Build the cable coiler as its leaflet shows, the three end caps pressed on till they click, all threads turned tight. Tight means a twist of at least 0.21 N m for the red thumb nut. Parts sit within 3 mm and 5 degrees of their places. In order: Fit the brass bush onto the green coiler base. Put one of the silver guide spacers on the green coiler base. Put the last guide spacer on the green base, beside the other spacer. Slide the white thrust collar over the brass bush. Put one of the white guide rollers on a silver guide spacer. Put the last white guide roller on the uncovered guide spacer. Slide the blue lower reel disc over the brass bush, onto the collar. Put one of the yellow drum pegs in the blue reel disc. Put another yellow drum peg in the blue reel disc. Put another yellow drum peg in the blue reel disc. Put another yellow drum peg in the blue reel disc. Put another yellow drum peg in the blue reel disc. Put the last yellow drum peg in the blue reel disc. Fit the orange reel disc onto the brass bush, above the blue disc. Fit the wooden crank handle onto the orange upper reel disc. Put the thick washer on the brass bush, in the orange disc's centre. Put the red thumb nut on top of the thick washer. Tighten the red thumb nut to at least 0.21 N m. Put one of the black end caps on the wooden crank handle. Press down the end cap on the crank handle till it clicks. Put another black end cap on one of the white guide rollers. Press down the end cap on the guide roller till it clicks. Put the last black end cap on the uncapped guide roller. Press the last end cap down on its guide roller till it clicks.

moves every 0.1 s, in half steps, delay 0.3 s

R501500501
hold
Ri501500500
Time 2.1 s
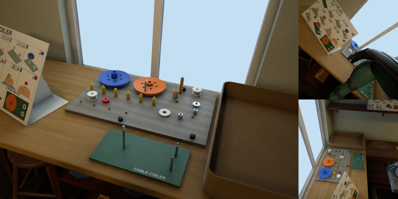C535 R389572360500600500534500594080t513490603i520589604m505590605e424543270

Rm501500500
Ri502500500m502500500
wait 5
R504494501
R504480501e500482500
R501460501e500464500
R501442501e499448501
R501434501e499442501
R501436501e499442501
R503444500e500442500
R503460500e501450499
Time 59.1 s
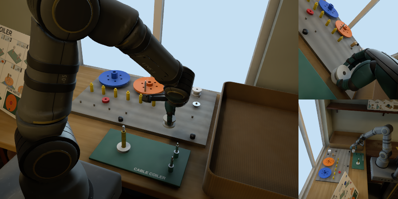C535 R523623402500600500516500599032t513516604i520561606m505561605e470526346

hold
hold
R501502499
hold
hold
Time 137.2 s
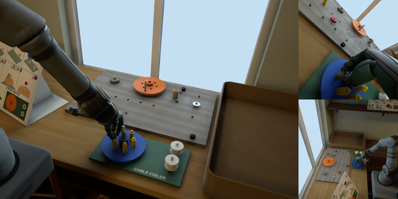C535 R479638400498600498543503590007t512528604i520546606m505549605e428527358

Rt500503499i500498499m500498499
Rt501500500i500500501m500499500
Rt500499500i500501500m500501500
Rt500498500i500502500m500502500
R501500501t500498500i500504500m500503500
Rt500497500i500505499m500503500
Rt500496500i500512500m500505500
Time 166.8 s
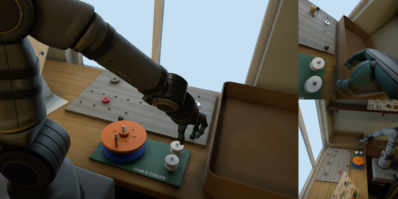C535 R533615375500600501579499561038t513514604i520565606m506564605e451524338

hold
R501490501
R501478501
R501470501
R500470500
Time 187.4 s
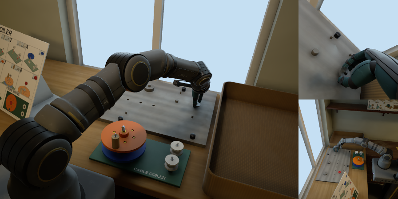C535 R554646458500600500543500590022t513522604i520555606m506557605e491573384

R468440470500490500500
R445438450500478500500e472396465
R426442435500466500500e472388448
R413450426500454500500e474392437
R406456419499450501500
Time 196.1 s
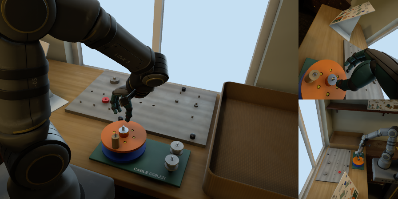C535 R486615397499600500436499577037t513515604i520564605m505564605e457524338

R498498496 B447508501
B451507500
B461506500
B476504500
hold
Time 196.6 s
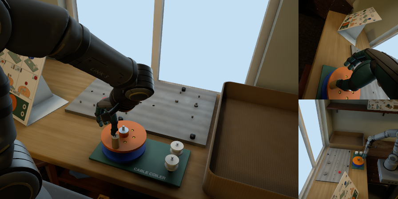C535 R476615380499600500436499577037t513515604i520564605m505564605e447524321

hold
hold
hold
hold
hold
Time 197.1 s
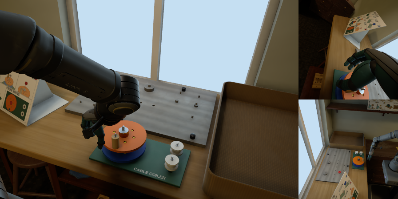C535 R471615370499600500436499577037t513515604i520564605m505564605e442524311

hold
R500504523
R500510547500502500500t500499500i500501500m500501500
R500518583500506500500
R501524612500512500500
R499530634500516500500
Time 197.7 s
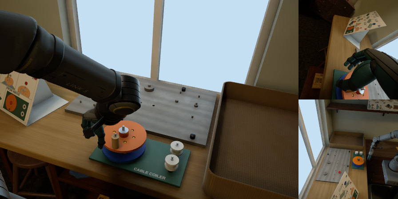C535 R471615371499600500436499577037t513515604i520564605m505564605e442524311

R496532646500520500500
R493534651501522499500
R491534654501524499500
R488536654501524499500
R485538655503526500500
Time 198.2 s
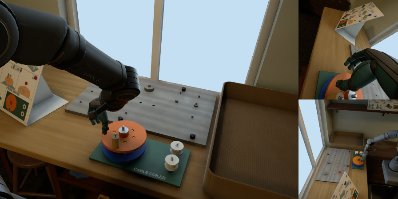C535 R471620391499600499441500581038t513514604i520565605m505565605e451527322

R485538652503526500500
R485540652503526500500
R485540652501526499500
R482542652501526499500
R483544647503526497500
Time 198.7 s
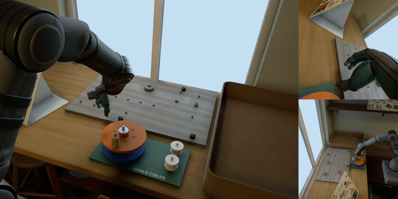C535 R469627421499600499455500589039t513514604i520565605m505565605e458536340

R482544638503522497500
R485542613503516497500
R488536585
R493524551
hold
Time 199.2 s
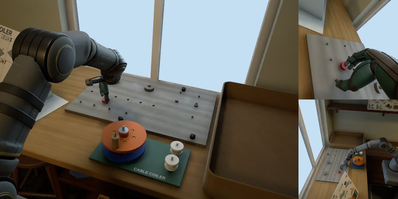C535 R466635449499600499470501596039t513514604i520565605m505565605e455554359

hold
hold
R501500501
hold
hold
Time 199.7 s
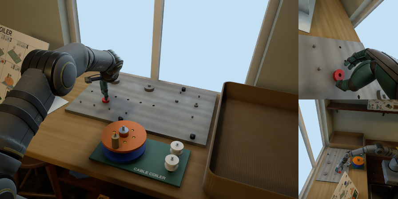C535 R464640460500600500474500597039t513514604i520565605m505565605e452565366

R501514499
R501528499t500503500i500497500m500497500
R501536499t500505500i500495500m500495500
R501534499i500495500
R501522499t500504500i500495500m500495500
Rt500504500i500495500m500495500
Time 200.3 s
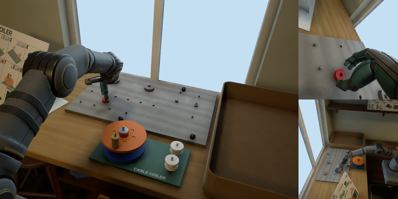C535 R464642461500600500474500597036t513515604i520563605m505564605e453566366

Rt500504500i500495500m500495500
Rt500504500m500495500
Rt500502500i500498500m500499500
Rt500506499i499497499m500498499
Rt501511497i499495498m500497498
Rt501512497m500496498
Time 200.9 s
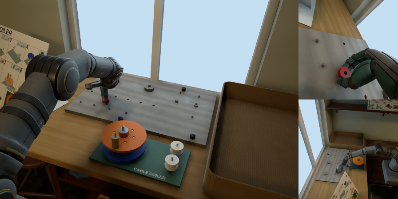C535 R464646460500600500474500597024t513520605i520557606m505557606e453569367

Rt501512497i499493498m500494498
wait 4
R500482497
R501464496
R511440477500494500500
R523428456500488500500
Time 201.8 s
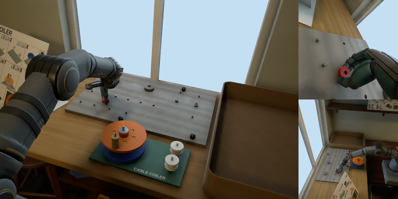C535 R464646460500600500474500597022t513521604i520556605m505556605e453569367

R538422423500474500500
R549426397499462501500e538414434
R553432379499454501500e542420427
R552440367499450501500e539428424
R552448362500450500500e535436423
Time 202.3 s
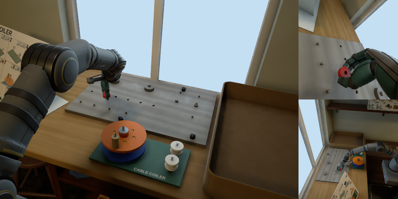C535 R466636455500600500469500595022t513521604i520556605m505556605e455559362

R551454357499450501500e528442424
R549460356499452501500e521450429
R545466355499452501500
R542474355499456501500
R538484362499460501500
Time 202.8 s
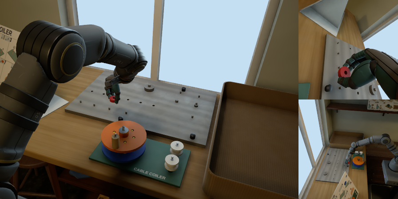C535 R477625430501600501441500581022t513521604i520556605m505556605e463545347

R533498388499470501500
R525510416499480501500
R516512452
hold
hold
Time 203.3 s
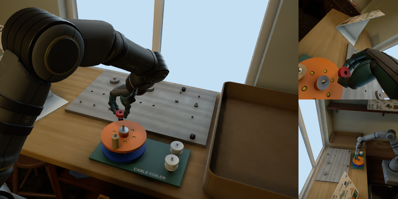C535 R485620404500600501421500561022t513521604i520556605m505556605e465537335

hold
hold
hold
R503504500
R503506500
R503508500
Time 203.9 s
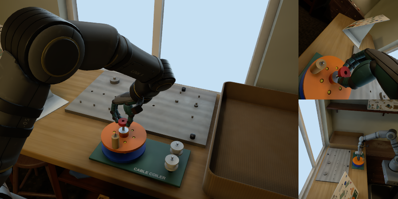C535 R486622397500600500418500558022t513521604i520556605m505556605e466537333

R501508501
R500508500
R500510500
R500510500
R500508500
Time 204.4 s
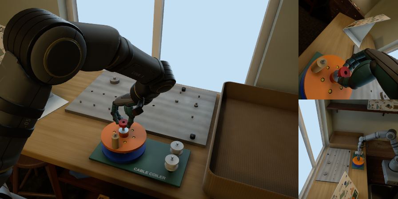C535 R487623398500600500418500558022t513521604i520556605m505556605e466537334

Rt501510498i500494499m500496499
Rt501508498i500495499m500497499
hold
hold
R501508499
